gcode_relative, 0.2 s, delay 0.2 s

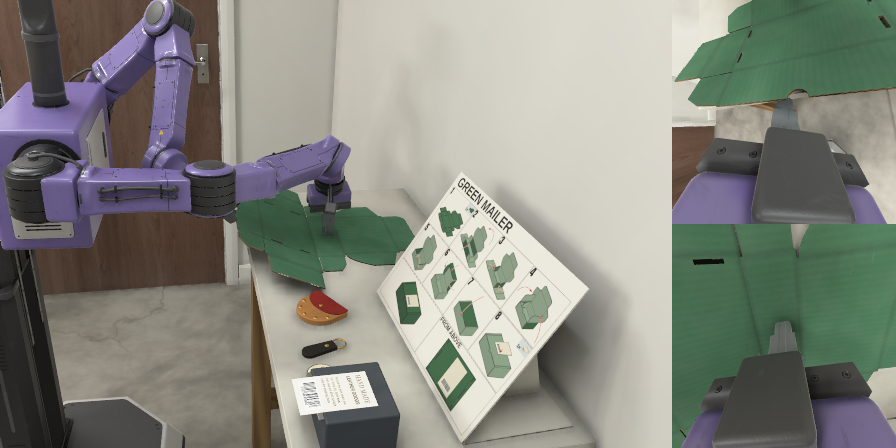R 626 14 898, 5 22 -97, 100 7 6, 0. L 402 30 928, 67 19 -72, -17 -90 -40, 0. Base. Camera 383 -1321 1606, 17 87 -46, 98 -17 6

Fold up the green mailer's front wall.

T1 G91 G1 X-24.7 Y7.9 Z13.1 A-0.6 B1.3 C-1.5 S29.5
T2 G91 G1 X-5.7 Y0.1 Z-16.5 A0.0 B0.0 C0.0 S0.1
